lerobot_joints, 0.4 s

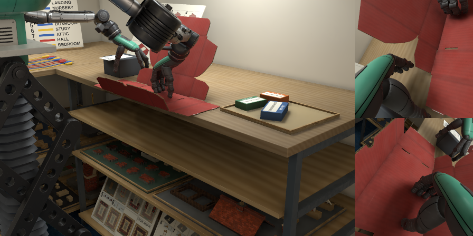R joints 47 25 -63 71 83 -59 -59, 479 -32 837, -1 0 -100, 6 100 0, 57, tips 15 11 125, 21 82 126, 4 83 125, -12 84 121, -27 86 109. L joints 32 41 -37 79 71 -55 -36, 534 234 864, 0 -1 -100, -69 73 0, 96, tips 15 12 123, 21 -104 125, 4 -106 125, -12 -107 122, -28 -104 102. Torso joints 361. Base. Camera -379 -1084 1205, 62 71 -32, 75 -66 -1
{"right_j1.pos": 47.0, "right_j2.pos": 25.1, "right_j3.pos": -62.6, "right_j4.pos": 70.7, "right_j5.pos": 82.6, "right_j6.pos": -58.8, "right_j7.pos": -58.9, "right_grip.pos": 59, "right_thumb_x.pos": 14.8, "right_thumb_y.pos": 10.5, "right_thumb_z.pos": 124.7, "right_index_x.pos": 21.1, "right_index_y.pos": 82.2, "right_index_z.pos": 125.6, "right_middle_x.pos": 4.3, "right_middle_y.pos": 83.1, "right_middle_z.pos": 125.1, "right_ring_x.pos": -12.1, "right_ring_y.pos": 83.6, "right_ring_z.pos": 121.5, "right_little_x.pos": -27.1, "right_little_y.pos": 85.5, "right_little_z.pos": 109.3, "left_j1.pos": 32.1, "left_j2.pos": 41.3, "left_j3.pos": -36.5, "left_j4.pos": 78.6, "left_j5.pos": 70.5, "left_j6.pos": -54.8, "left_j7.pos": -35.8, "left_grip.pos": 100, "left_thumb_x.pos": 14.8, "left_thumb_y.pos": 12.0, "left_thumb_z.pos": 122.7, "left_index_x.pos": 21.0, "left_index_y.pos": -104.4, "left_index_z.pos": 124.6, "left_middle_x.pos": 4.0, "left_middle_y.pos": -106.2, "left_middle_z.pos": 125.4, "left_ring_x.pos": -12.5, "left_ring_y.pos": -107.0, "left_ring_z.pos": 121.7, "left_little_x.pos": -28.3, "left_little_y.pos": -104.5, "left_little_z.pos": 102.2, "t1.pos": 360.8, "forward.pos": 0.0, "left.pos": 0.0, "turn_left.pos": 0.0}

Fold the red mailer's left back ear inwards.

{"right_j1.pos": 46.4, "right_j2.pos": 24.5, "right_j3.pos": -62.7, "right_j4.pos": 68.9, "right_j5.pos": 82.6, "right_j6.pos": -58.2, "right_j7.pos": -60.3, "right_grip.pos": 60, "right_thumb_x.pos": 14.8, "right_thumb_y.pos": 10.2, "right_thumb_z.pos": 124.7, "right_index_x.pos": 20.7, "right_index_y.pos": 82.9, "right_index_z.pos": 125.8, "right_middle_x.pos": 4.2, "right_middle_y.pos": 83.3, "right_middle_z.pos": 125.3, "right_ring_x.pos": -12.1, "right_ring_y.pos": 83.4, "right_ring_z.pos": 121.4, "right_little_x.pos": -27.2, "right_little_y.pos": 85.5, "right_little_z.pos": 109.3, "left_j1.pos": 34.0, "left_j2.pos": 38.7, "left_j3.pos": -37.6, "left_j4.pos": 75.5, "left_j5.pos": 71.9, "left_j6.pos": -56.2, "left_j7.pos": -40.7, "left_grip.pos": 100, "left_thumb_x.pos": 14.8, "left_thumb_y.pos": 12.2, "left_thumb_z.pos": 122.6, "left_index_x.pos": 21.0, "left_index_y.pos": -106.2, "left_index_z.pos": 124.4, "left_middle_x.pos": 4.0, "left_middle_y.pos": -106.4, "left_middle_z.pos": 125.4, "left_ring_x.pos": -12.4, "left_ring_y.pos": -107.0, "left_ring_z.pos": 121.7, "left_little_x.pos": -28.2, "left_little_y.pos": -104.7, "left_little_z.pos": 102.2, "t1.pos": 360.5, "forward.pos": 0.0, "left.pos": 0.1, "turn_left.pos": 0.0}
